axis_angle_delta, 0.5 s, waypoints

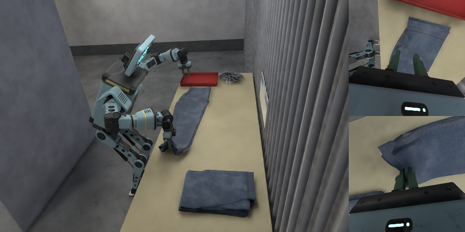R 490 -409 100, 1 1 -100, 1 100 1, 9. L 456 462 181, 9 0 -100, 100 -3 9, 35. Base. Camera 873 -1627 1127, -22 81 -54, 97 20 -10

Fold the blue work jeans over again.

right position: 0.1 3.9 4.8; rotation: -1.00 0.02 -0.01 9.1; gripper: 0.5
left position: 0.0 0.0 0.0
